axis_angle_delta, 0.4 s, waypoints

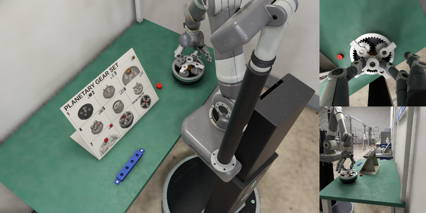R 439 -161 133, 1 -1 -100, -46 -89 0, 32, tips 0 -29 176, 30 95 176, 0 26 178, -30 95 177. Base. Camera -269 623 1199, 45 -37 -82, -65 -76 -1

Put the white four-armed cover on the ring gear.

position: 0.1 0.1 -1.4; gripper: 1.8; thumb: 0.0 1.0 -0.3; index: 0.0 0.0 0.0; middle: 0.0 -1.4 -0.5; ring: 0.0 0.0 0.0
base: 0.0 0.0 0.0
